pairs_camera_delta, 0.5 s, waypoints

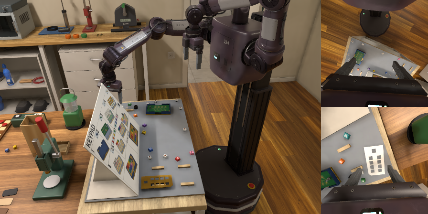R -259 -33 1358, 4 83 56, -96 -12 24, 77. L 145 -209 1141, 3 83 55, 37 51 -78, 110. Base. Camera 800, -3 -83 -56

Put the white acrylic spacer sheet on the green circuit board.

R: position x=-2 y=+52 z=+29 rotation rx=+0.0 ry=-1.6 rz=-0.3 | L: position x=+1 y=+0 z=+0 rotation rx=+0.0 ry=+0.0 rz=+0.0 | base forward=+0 left=+0 turn_left=+0.0
